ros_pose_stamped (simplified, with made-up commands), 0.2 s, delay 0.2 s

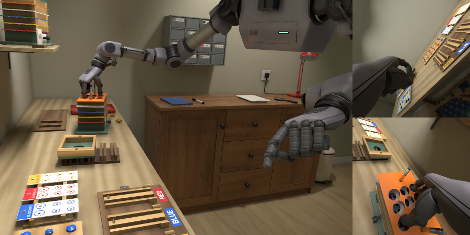R 498 -590 141, -12 1 -99, 98 17 -11, 35, tips 15 10 124, 23 78 125, 5 44 67, -12 42 59, -27 39 54. L 472 387 185, 43 30 -85, -90 25 -36, 0, tips 32 -78 94, 26 -110 121, 5 -40 64, -11 -38 59, -27 -36 54. Base. Camera 927 622 396, -58 -77 -26, -81 59 5
right_pose: {position: {x: 0.4982, y: -0.5900, z: 0.1414}, orientation: {x: -0.643, y: -0.764, z: 0.032, w: 0.049}}
right_gripper: {position: 0.0354}
right_thumb: {thumb_x: 0.0146, thumb_y: 0.0101, thumb_z: 0.1244}
right_index: {index_x: 0.0233, index_y: 0.0776, index_z: 0.1252}
right_middle: {middle_x: 0.0050, middle_y: 0.0436, middle_z: 0.0673}
right_ring: {ring_x: -0.0116, ring_y: 0.0416, ring_z: 0.0593}
right_little: {little_x: -0.0275, little_y: 0.0391, little_z: 0.0536}
left_pose: {position: {x: 0.4718, y: 0.3870, z: 0.1850}, orientation: {x: -0.610, y: 0.745, z: -0.021, w: 0.269}}
left_gripper: {position: 0.0000}
left_thumb: {thumb_x: 0.0324, thumb_y: -0.0782, thumb_z: 0.0940}
left_index: {index_x: 0.0265, index_y: -0.1101, index_z: 0.1212}
left_middle: {middle_x: 0.0050, middle_y: -0.0401, middle_z: 0.0642}
left_ring: {ring_x: -0.0112, ring_y: -0.0377, ring_z: 0.0589}
left_little: {little_x: -0.0268, little_y: -0.0360, little_z: 0.0544}
base: {forward: 0.0000, left: 0.0000, turn_left: 0.000}

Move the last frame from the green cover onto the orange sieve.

right_pose: {position: {x: 0.4975, y: -0.5894, z: 0.1463}, orientation: {x: -0.643, y: -0.764, z: 0.033, w: 0.050}}
right_gripper: {position: 0.0379}
right_thumb: {thumb_x: 0.0146, thumb_y: 0.0103, thumb_z: 0.1244}
right_index: {index_x: 0.0237, index_y: 0.0831, index_z: 0.1254}
right_middle: {middle_x: 0.0050, middle_y: 0.0432, middle_z: 0.0731}
right_ring: {ring_x: -0.0116, ring_y: 0.0406, ring_z: 0.0646}
right_little: {little_x: -0.0273, little_y: 0.0377, little_z: 0.0593}
left_pose: {position: {x: 0.4717, y: 0.3875, z: 0.1851}, orientation: {x: -0.610, y: 0.745, z: -0.021, w: 0.269}}
left_thumb: {thumb_x: 0.0323, thumb_y: -0.0782, thumb_z: 0.0940}
left_index: {index_x: 0.0267, index_y: -0.1096, index_z: 0.1210}
left_middle: {middle_x: 0.0050, middle_y: -0.0399, middle_z: 0.0650}
left_ring: {ring_x: -0.0108, ring_y: -0.0377, ring_z: 0.0589}
left_little: {little_x: -0.0269, little_y: -0.0360, little_z: 0.0543}
base: {forward: 0.0001, left: -0.0002, turn_left: 0.000}
